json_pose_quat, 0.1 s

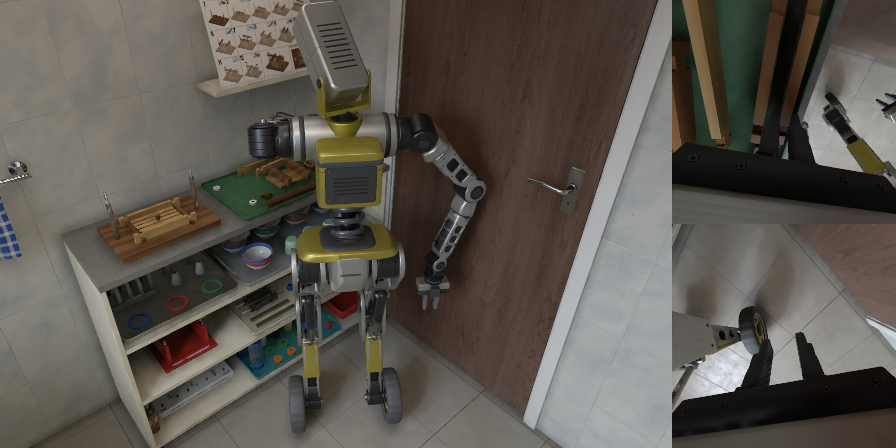R 80 -331 466, 0 0 -100, 0 -100 0, 30. L 452 -72 855, 0 0 -100, -81 -59 0, 11. Base. Camera -1273 161 1743, 83 -9 -55, -11 -99 0
{"right": {"position": [0.080, -0.331, 0.466], "rotation": [0.000, 1.000, 0.000, 0.001], "gripper": 0.030}, "left": {"position": [0.452, -0.072, 0.855], "rotation": [0.000, -0.890, 0.455, 0.002], "gripper": 0.011}, "base": [0.000, 0.000, 0.000]}

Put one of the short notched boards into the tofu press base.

{"left": {"position": [0.452, -0.070, 0.876], "rotation": [0.000, -0.891, 0.453, 0.001], "gripper": 0.000}}
